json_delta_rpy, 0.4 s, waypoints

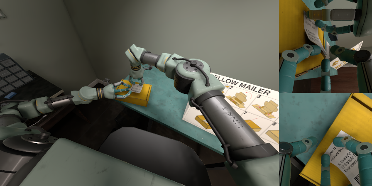R 573 185 90, 24 2 -97, -97 -3 -24, 35, tips 0 -26 147, 21 12 146, -22 13 147. L 466 213 111, 62 -76 -19, 33 3 94, 22, tips 0 19 147, 16 -9 146, -17 -9 147. Base. Head 17 49. Camera 99 26 542, 63 19 -75, 30 -96 0

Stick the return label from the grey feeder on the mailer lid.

{"right": {"position": {"x": -0.4, "y": 0.0, "z": -5.6}, "rotation": {"roll": 0.5, "pitch": 0.3, "yaw": -0.3}, "grip": 0.30, "thumb": {"thumb_x": 0.0, "thumb_y": 0.2, "thumb_z": 0.3}, "index": {"index_x": 5.9, "index_y": 6.1, "index_z": 1.9}, "middle": {"middle_x": -2.5, "middle_y": 1.5, "middle_z": 1.3}}, "left": {"position": {"x": -8.5, "y": 14.1, "z": 4.0}, "grip": 0.15, "thumb": {"thumb_x": 0.0, "thumb_y": -0.6, "thumb_z": 0.1}, "index": {"index_x": -0.1, "index_y": 0.2, "index_z": 0.0}, "middle": {"middle_x": 0.6, "middle_y": 0.2, "middle_z": 0.0}}, "base": {"forward": 0.1, "left": 0.3, "turn_left": 0.0}}
